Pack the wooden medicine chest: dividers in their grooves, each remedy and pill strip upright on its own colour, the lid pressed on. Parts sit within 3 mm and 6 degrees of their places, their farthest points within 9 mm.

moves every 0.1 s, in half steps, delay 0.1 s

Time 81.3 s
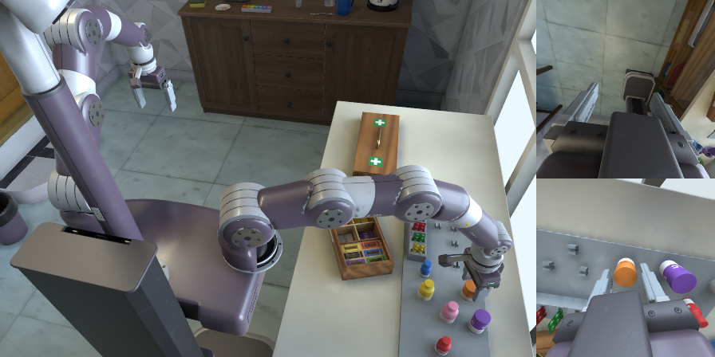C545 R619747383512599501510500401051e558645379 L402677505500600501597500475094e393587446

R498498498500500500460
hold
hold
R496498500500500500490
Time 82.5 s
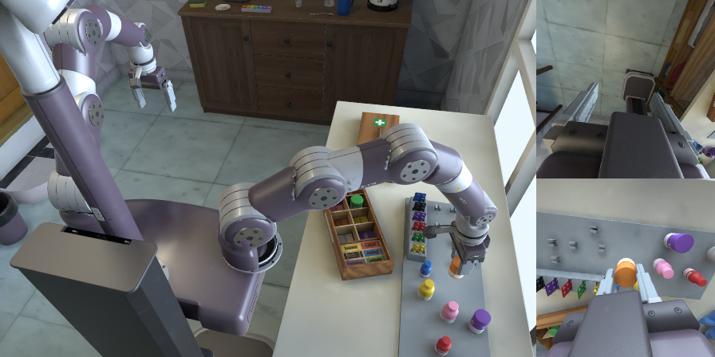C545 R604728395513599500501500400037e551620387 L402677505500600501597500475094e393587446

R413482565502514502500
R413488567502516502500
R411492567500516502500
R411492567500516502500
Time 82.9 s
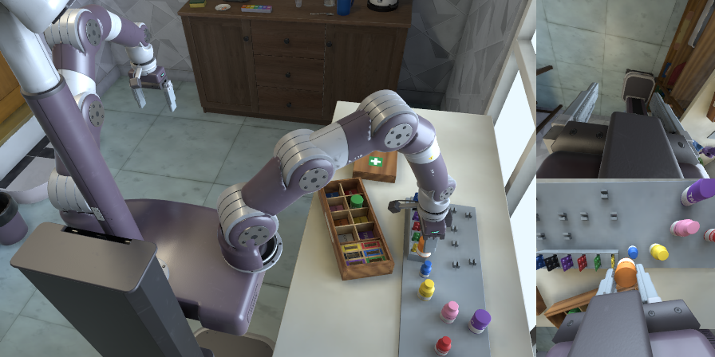C545 R586726410513599499490500401037e542611397 L402677505500600501597500475094e393587446

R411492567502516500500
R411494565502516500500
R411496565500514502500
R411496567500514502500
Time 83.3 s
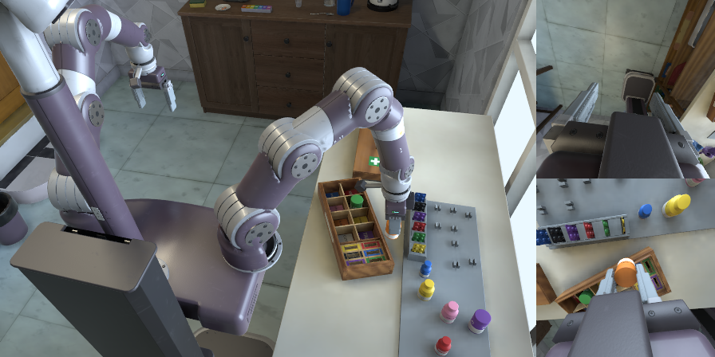C545 R568725424513599498478500402037e532607408 L402677505500600501597500475094e393587445

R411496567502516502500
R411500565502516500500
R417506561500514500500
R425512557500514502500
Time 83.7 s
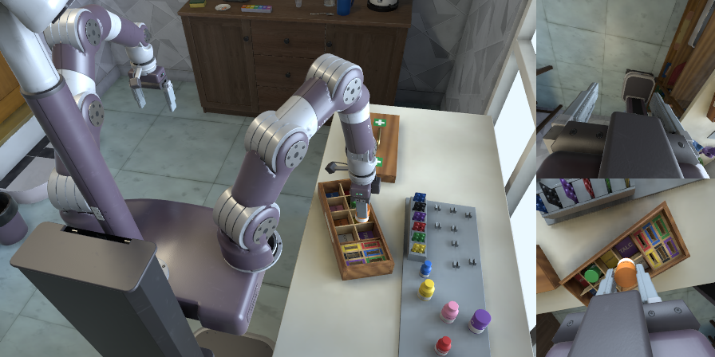C545 R549725439513599496467501406037e521606419 L402677505500600501597500475094e394587445

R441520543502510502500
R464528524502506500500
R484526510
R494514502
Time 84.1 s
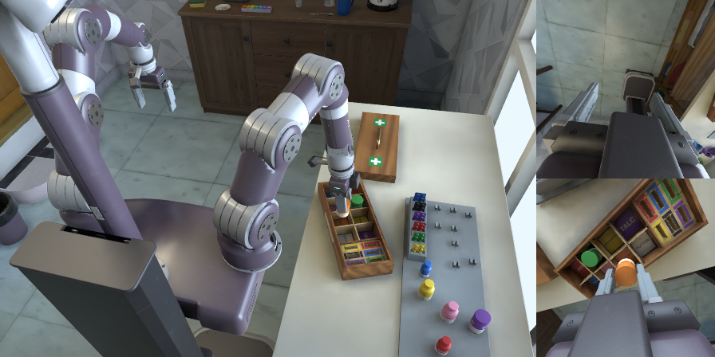C545 R541731446512599496462501407031e516610425 L402677505500600501597500475094e393587445

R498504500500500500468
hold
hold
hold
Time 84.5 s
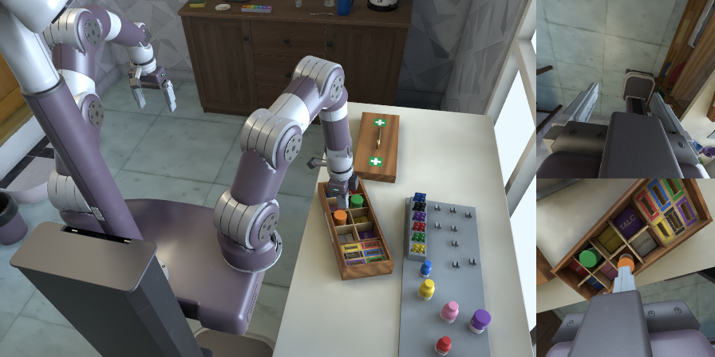C545 R541731446512599496462501407000e517611425 L402677505500600501597500475094e393587445

R498498500500494502540
R498498502502488502540
R498500502502484504540
R496502502502482504531
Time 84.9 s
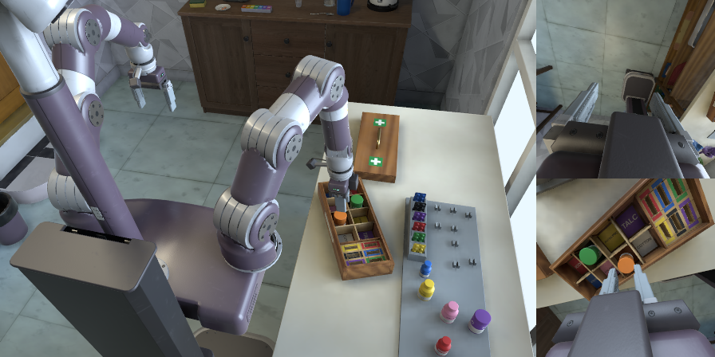C545 R540732446511599497470501405040e517611425 L402677505500600501597500475094e393587445

R496502500502482504500
R498502498500482506500
R498504500500480506500
R498504500502480506500
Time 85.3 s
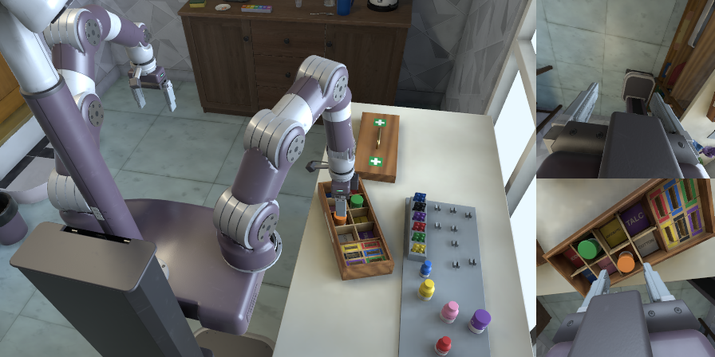C545 R540733447507600499484500401061e519611426 L402677505500600501597500475094e393587445

R498502498502482504500
R498502498500482504500
R496504498500484504500
R496504500500484504500
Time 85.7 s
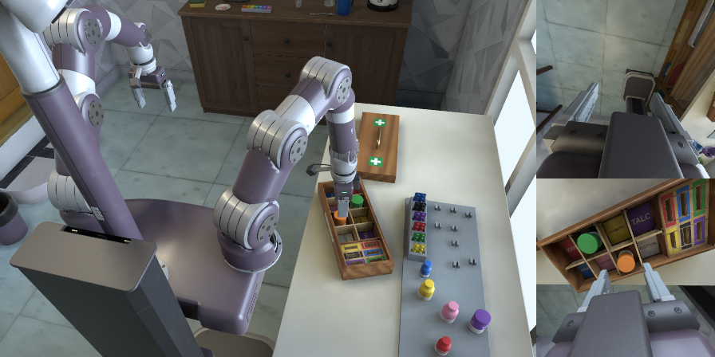C545 R539734447504600500497500400061e521612426 L402677505500600501597500475094e393587445

R498502500500484504500
R498502498500484504500
R498508498500488504500
R500514498500492502500
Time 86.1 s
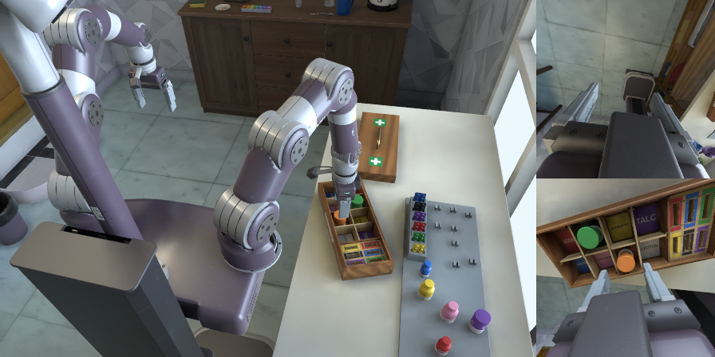C545 R539735447501600500508500400061e521613426 L402677505500600501597500475094e393587445

R500512498
R498506498
R498502498
hold
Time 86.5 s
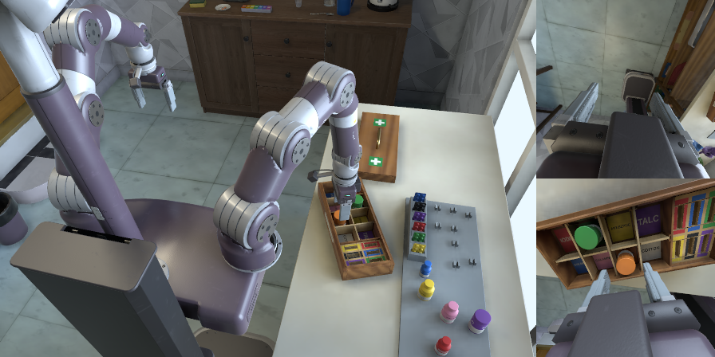C545 R539737447500600500511500401061e522615426 L402677505500600501597500475094e393587445

hold
R498512498
R496526500
R496528500
R498524498
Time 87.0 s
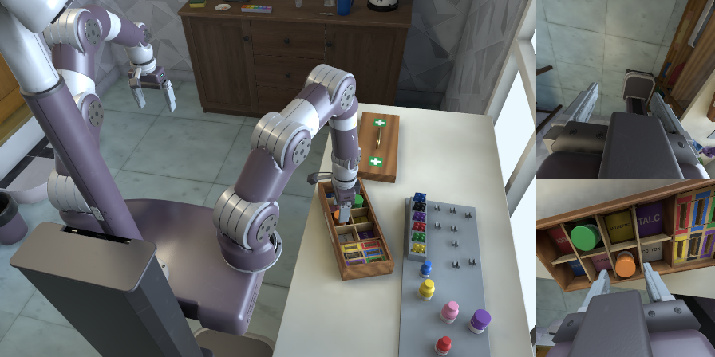C545 R539741447500600500510500401061e523619428 L402677505500600501597500475094e393587445

R500520498
R500514498
R498506498
hold
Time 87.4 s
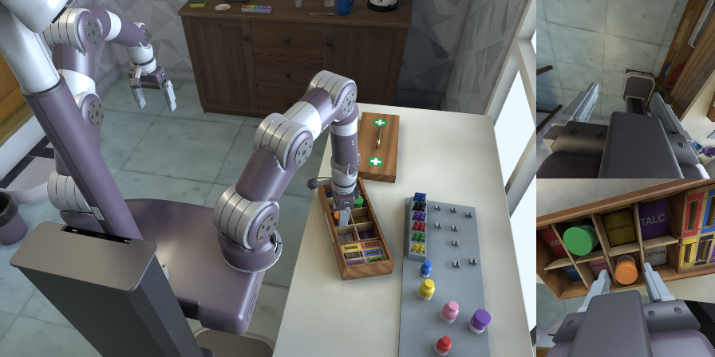C545 R539746447500600500510500401061e524622429 L402677505500600501597500475094e393587445

hold
hold
R500500498500500500460
R500500498500500500460
R498498498500500500460
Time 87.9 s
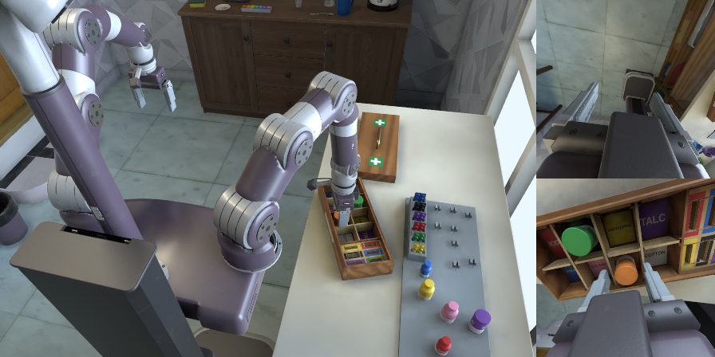C545 R539746447500600500510500401038e524623429 L402677505500600501597500475094e393587445

R498498498500500500462
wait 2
R500494498500498500500
R504488494502496498500
R504488492502496498500
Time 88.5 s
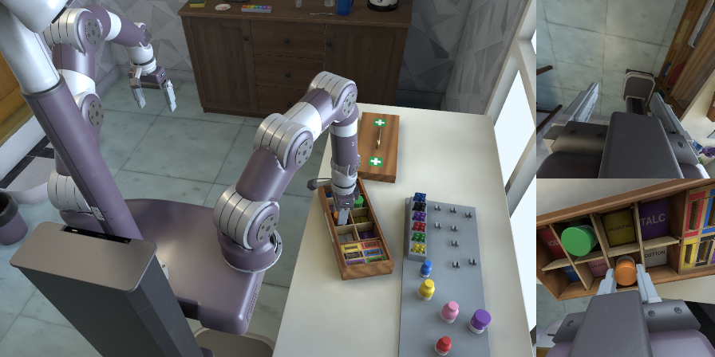C545 R539745447500600500511500401037e524622428 L402677505500600501597500475094e393587445

R502494494
R500500498500498500500
hold
hold
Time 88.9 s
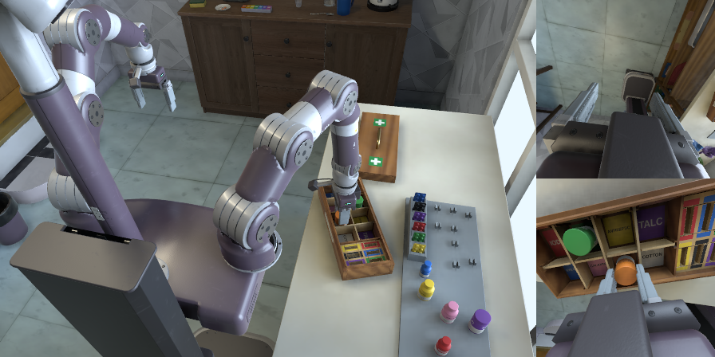C545 R540745446501600501513501401037e525622428 L402677505500600501597500475094e393587445

hold
hold
R498502498
R500506498
hold
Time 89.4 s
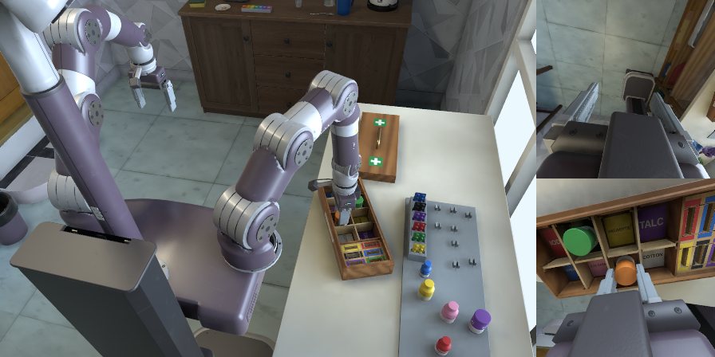C545 R540745446501600501513501401037e525622428 L402677505500600501597500475094e393587445

hold
hold
R498498498500500500526
hold
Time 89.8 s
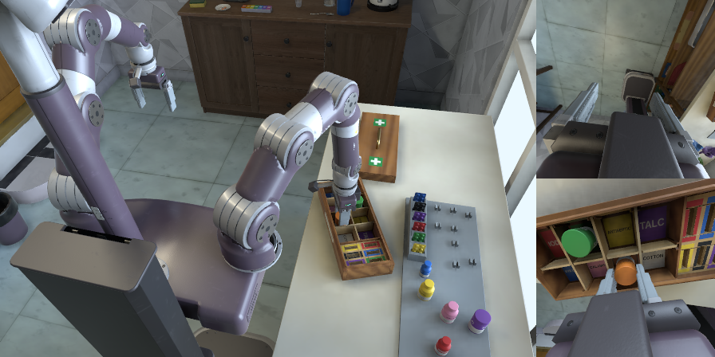C545 R540746446501600501513501401037e525622428 L402677505500600501597500475094e393587445

R498498498
hold
R498494498
R498478498
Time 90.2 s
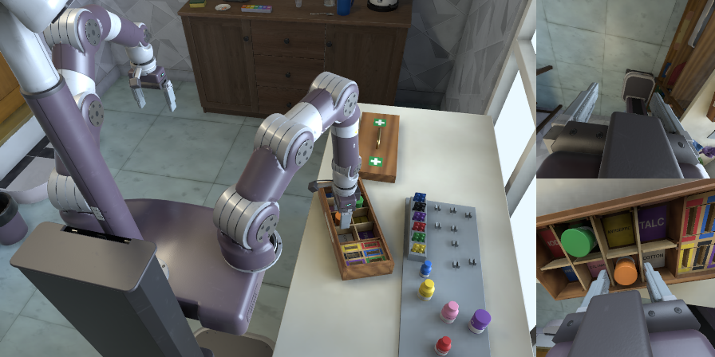C545 R540745446501600501513500401063e525622428 L402677505500600501597500475094e393587445

R500460494
R510446480
R520438462
R531446438
